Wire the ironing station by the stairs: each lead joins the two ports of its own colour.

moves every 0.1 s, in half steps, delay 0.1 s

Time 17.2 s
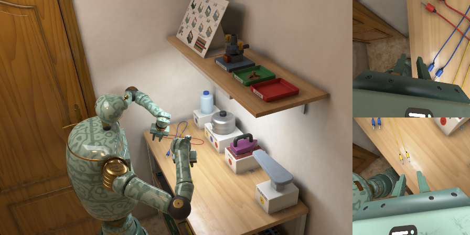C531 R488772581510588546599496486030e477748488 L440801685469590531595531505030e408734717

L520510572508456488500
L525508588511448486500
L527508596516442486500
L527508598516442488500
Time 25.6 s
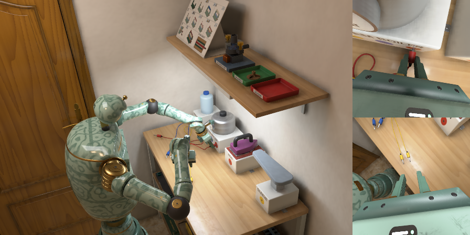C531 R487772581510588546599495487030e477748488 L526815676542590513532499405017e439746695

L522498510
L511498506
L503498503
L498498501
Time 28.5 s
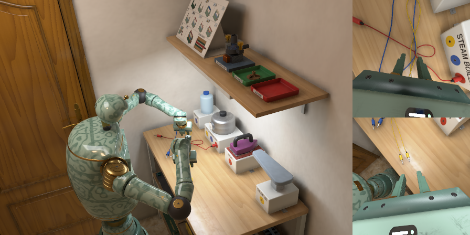C531 R488772581510588546599496486030e477748488 L483803698507589545599499486031e421735711

L435508550501438502500
L435510550501438502500
L435512550500438500500
L436512547500440500500
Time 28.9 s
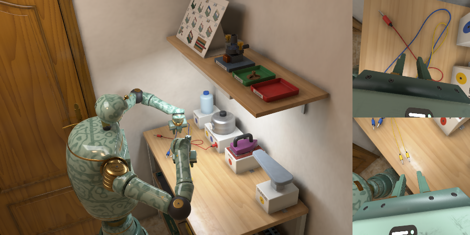C531 R488772581510588546599496486030e477748488 L470806709486589543595500530031e415737714

L438514546500440500500
L440518546501440502500
L439520544501440502500
L439522539500440500500
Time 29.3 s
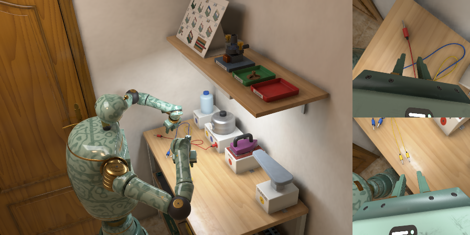C531 R488772581510588546599496486030e477748488 L457809719469589533573500568031e407739717

L442522536500444500500
L455520527500456500500
L471514518500470500500
L484506508500484500500
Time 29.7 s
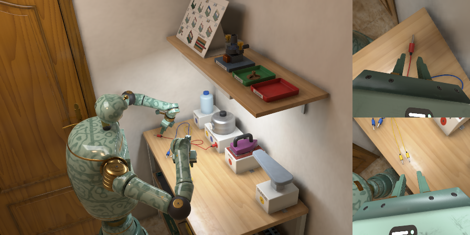C531 R488772581510588546599496486030e477748488 L446814726460589520544500590031e400742719

hold
hold
L500500500
L498502501
L491516504
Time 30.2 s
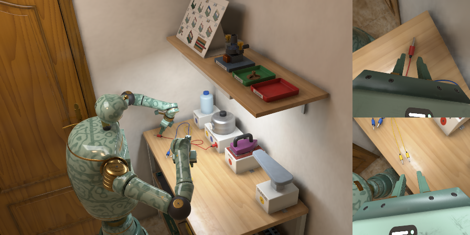C531 R488772581510588545599496486030e477748488 L445814726459589518540500592031e399742720

L484532508501498502500
L482536508e500504500
L485532507e500504500
L487524506
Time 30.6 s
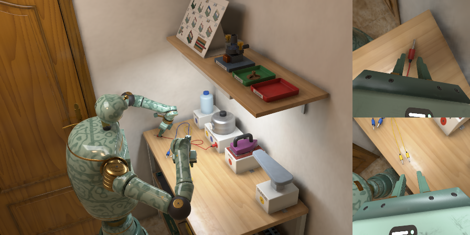C531 R488772581510588545599496486030e477748488 L442820728458589518539500592031e399744720

L486522504
L492512502
L498504501
hold
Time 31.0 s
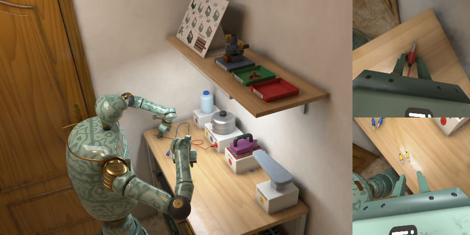C531 R488772581510588546599496486030e477748488 L440824728458589518539500592031e398745720

L500500500500500500470
hold
hold
hold
hold
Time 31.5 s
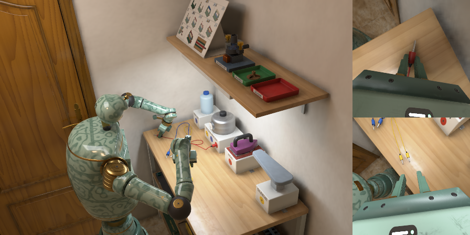C531 R488772581510588546599496486030e477748488 L440824729458589518539500592017e398745720

hold
L502476495
L509452487500504500500
L527436468500518500500
L544438447500536500500
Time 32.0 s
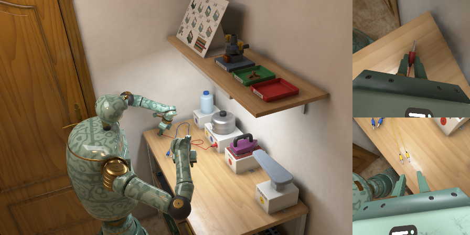C531 R488772581510588545599496486030e477748488 L442818727458589519541500591017e397743720

L555446433500550500500
L560456428500556500500
L562464425498558501500
L564470424498558501500
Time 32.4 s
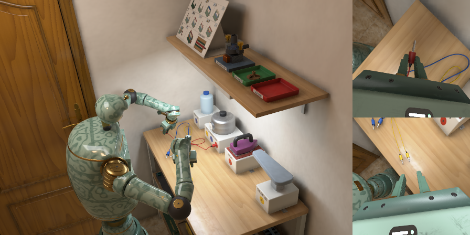C531 R488772581510589545599496486030e477748488 L454807713468589533571500570017e404739718

L565476422500558500500
L566480419500560500500
L566482419500560500500
L566484419497558499500
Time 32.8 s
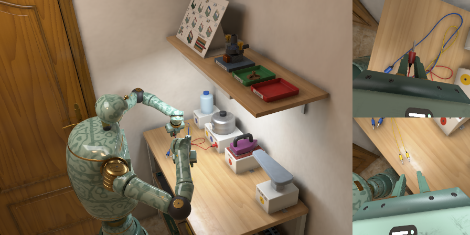C531 R488772581510589545599496486030e477748488 L468802696484589543594501534017e417736713

L568488418497558499500
L568492418497558499500
L570494417499558498500
L569494415499560498500
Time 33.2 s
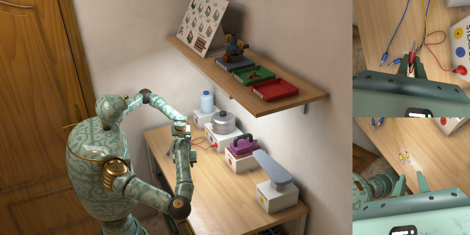C531 R488772581510589545599496486030e477748488 L482800679503589545600501492017e430734705

L569496415499560498500
L571500415497558499500
L571504415497558499500
L571506415499560498500
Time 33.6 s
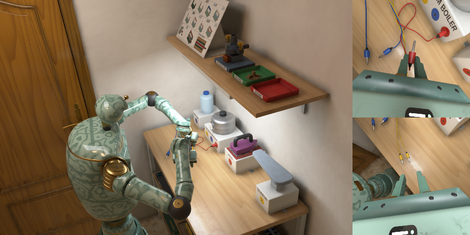C531 R488772581510589545599496486030e477748488 L497800661521589540587501451017e440734695

L572508416499560498500
L573512416497558499500
L572518418497558499500
L574526422499558498500
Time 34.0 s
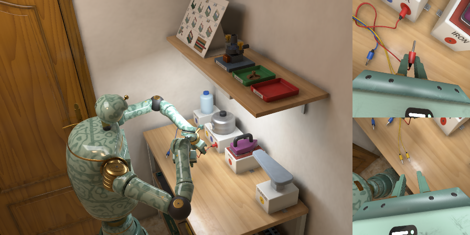C531 R488772581510589545599496486030e477748488 L512802643535590527559501419017e447736685

L574536431499546498500
L570544441497532499500
L554544464497516497500
L535538486
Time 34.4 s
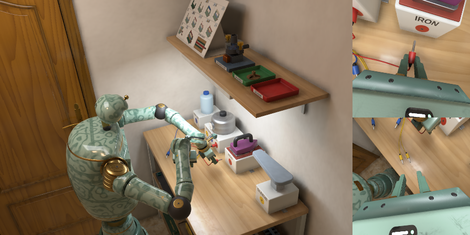C531 R488772581510589545599496486030e477748488 L527810630541590515533501405017e453743672

L515524500499500498500
hold
hold
hold
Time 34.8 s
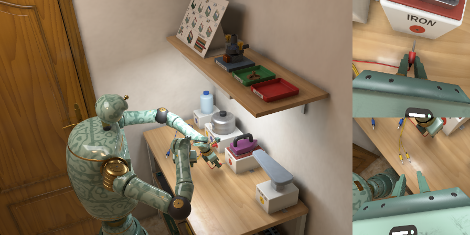C531 R488772581510588545599496486030e477748488 L530814629543589514532500405017e454748668

L501500502
hold
L508500503
L523498507
L530500508
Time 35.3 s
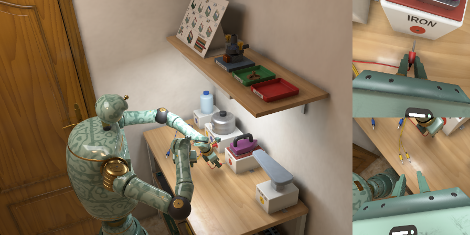C531 R488772581510588546599496486030e477748488 L531814629542589514532500405017e454748667

L528500509
L521498508
L519498507
L521498508
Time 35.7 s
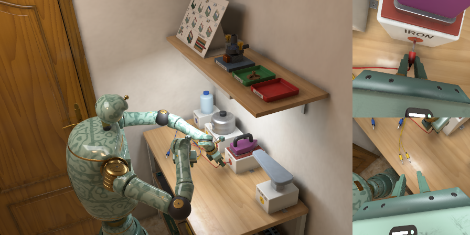C531 R488772581510588545599496486030e477748488 L537815631542590514532500405017e455749663

L526498508
L528498509
L531498510501502497500
L535496513
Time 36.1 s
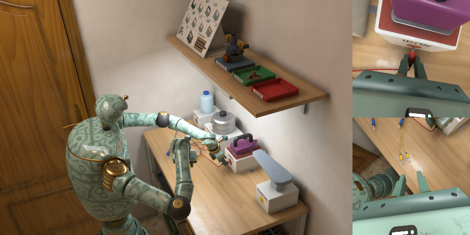C531 R487772581510588545599496486030e477748488 L541815632541590514532500405017e456750658

L540496515
L537496514
hold
L519494509
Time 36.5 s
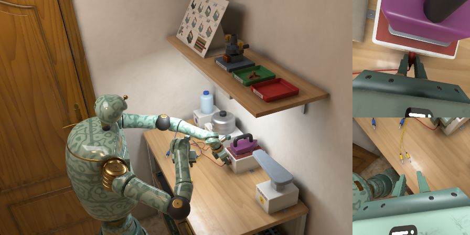C531 R487772581510588546599495486030e477748488 L544815633540591514532500405017e457751653

L509494505
L503494503
L500494500
L498494501
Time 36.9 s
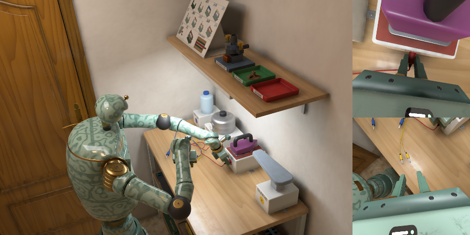C531 R488772581510588546599496486030e477748488 L544815633541590514532500405017e457750655

hold
hold
L499494498501500497514
hold
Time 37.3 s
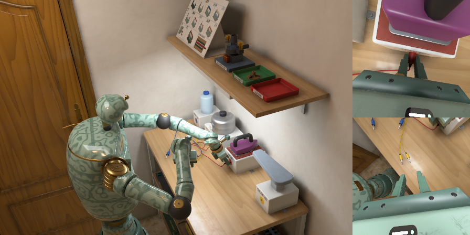C531 R488773581510588546599496486030e477748488 L544815633542590514532500405017e457750656

L497496499
hold
L498498501
L486478498
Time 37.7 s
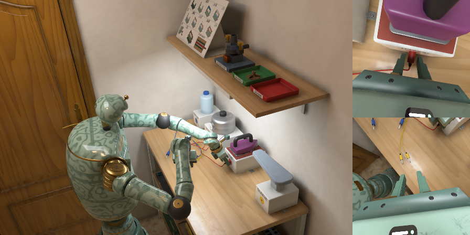C531 R488772581510588546599496486030e477748488 L544814633543589514532500405031e456750657

L471458494500502500500
L448452497500512500500
L430458506500524500500
L421466519501540502500
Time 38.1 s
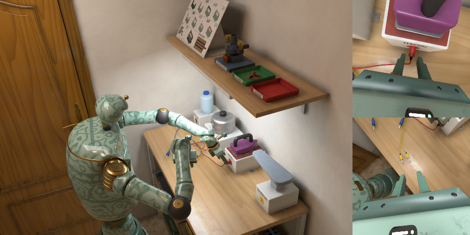C531 R488772581510588546599496486030e477748488 L538808632544589513528500404031e455745666

L418472531499552503500
L420478541499558503500
L422482547499560503500
L422484551498562501500e424484592
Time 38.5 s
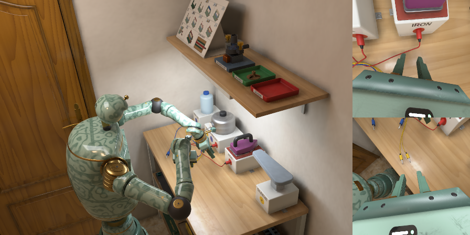C531 R488772581510588546599496486030e477748488 L524802637546589500500500400031e445740688

L424486555498562501500
L426490559498560501500
L427492558498560501500
L428494559498562501500
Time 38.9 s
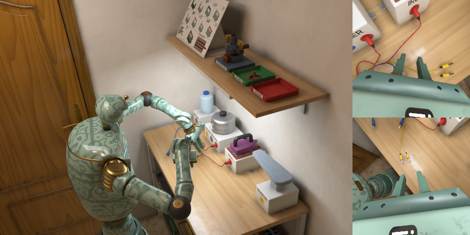C531 R488772581510588546599496486030e477748488 L508799648542589481458501409031e429738706

L427496562501562502500
L428498564500560500500
L426500565498560501500
L426504565498562501500
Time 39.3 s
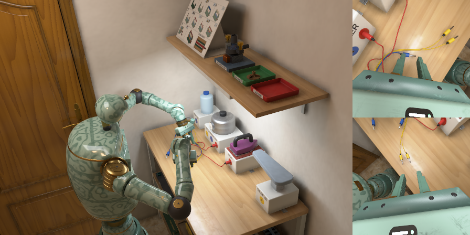C531 R488772581510588546599496486030e477748488 L494798661530589466424501435031e413737715

L426506565501562502500
L426508563501562502500
L426510563498560501500
L425516561498560501500
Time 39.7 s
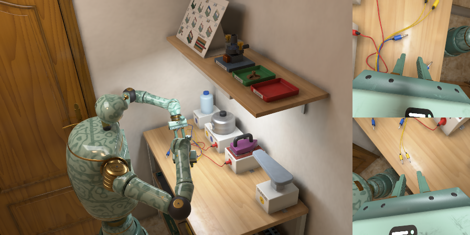C531 R488772581510588546599496486030e477748488 L478799674513589457404501473031e402737719

L427520556500556500500
L441520540501544502500
L458516524501532502500
L479510512501518502500
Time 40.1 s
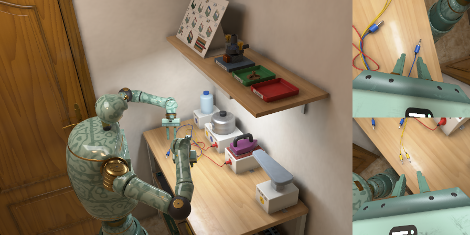C531 R488772581510588546599496486030e477748488 L463803686495589455401501513031e396737721

hold
hold
hold
L495520489494500501500
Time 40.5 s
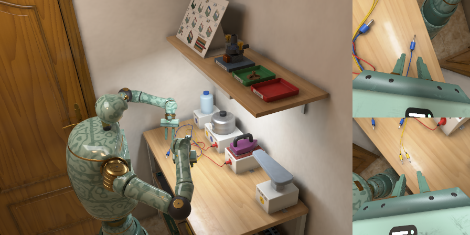C531 R488772581510588545599496486030e477748488 L460805688489589456403500524031e396737721

L489542476490500502500
L486560469486502504500
L488560468486502504500e517522494
L489554472488500503500e517518494
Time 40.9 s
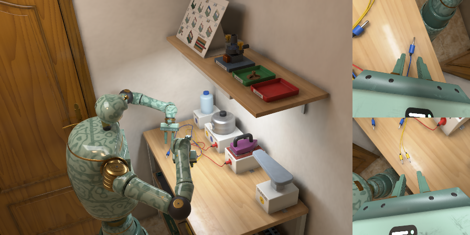C531 R488772581510588545599496486030e477748488 L458812684487586451403500525031e397740720

L491542476492500502500
L493532479
L494524483
L496514491
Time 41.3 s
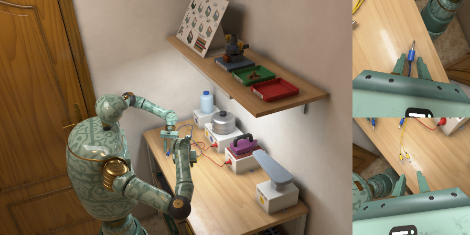C531 R488772581510588545599496486030e477748488 L456822679485583446403500525031e401744719

hold
hold
L500500500500500500470
hold
hold
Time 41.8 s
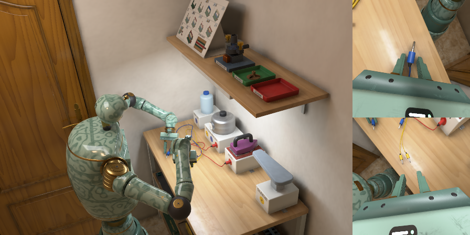C531 R488772581510588545599496486030e477748488 L456824678486583446403500525031e401745719

hold
hold
hold
L502474499500498500500
L509452500500492500500
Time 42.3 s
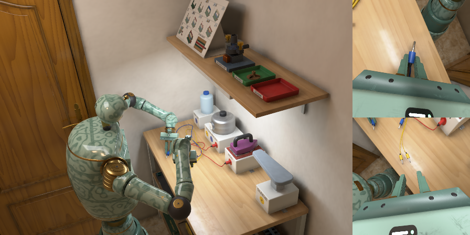C531 R488772581510588545599496486030e477748488 L456824678486583446403500525017e401745719

L521448502500474500500
L531458501500454500500
L538464502500444500500
L543468502500442500500
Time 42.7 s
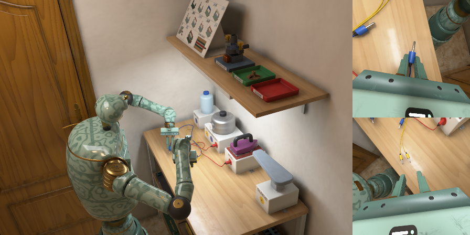C531 R488772581510588546599496486030e477748488 L460815678495583444400500508017e397742720

L548472504500440500500
L551476505500440500500
L552480507500440500500
L552484507502442499500
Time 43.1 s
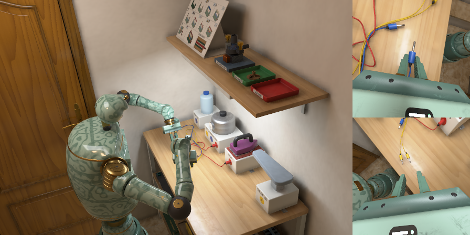C531 R488772581510588546599496486030e477748488 L470809679519583447406499465017e392741721

L553486509502440499500
L553486509500440500500e511488499
L553490511500440500500e519488498
L552494511500440500500e522496496
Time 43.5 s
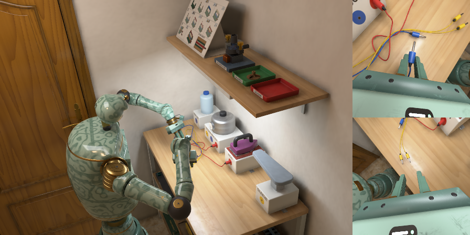C531 R488772581510588545599496486030e477748488 L483806681541583462433500426017e393740721

L550498512500440500500
L550500512500440500500
L550502512502440499500
L549506515502440499500
